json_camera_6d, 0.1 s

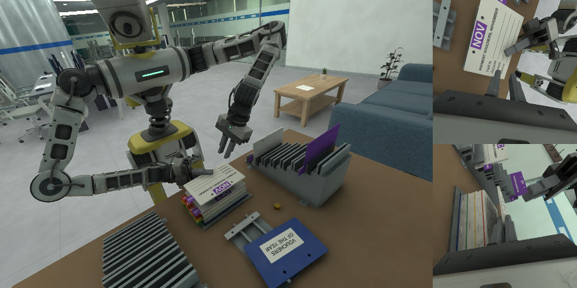R -23 105 679, 99 -2 -16, -11 -83 -54, 4. L 27 29 659, -28 81 52, -67 -55 50, 19. Base. Camera 544, -11 -84 -54
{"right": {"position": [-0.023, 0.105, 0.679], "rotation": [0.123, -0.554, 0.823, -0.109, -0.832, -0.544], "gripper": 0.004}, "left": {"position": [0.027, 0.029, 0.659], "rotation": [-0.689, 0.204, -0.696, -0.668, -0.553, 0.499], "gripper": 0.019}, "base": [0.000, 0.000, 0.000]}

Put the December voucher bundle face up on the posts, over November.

{"right": {"position": [-0.023, 0.112, 0.684], "rotation": [0.122, -0.558, 0.821, -0.101, -0.830, -0.549], "gripper": 0.000}, "left": {"position": [0.068, -0.002, 0.681], "rotation": [-0.738, 0.257, -0.624, -0.654, -0.502, 0.567], "gripper": 0.019}, "base": [0.000, 0.000, 0.000]}
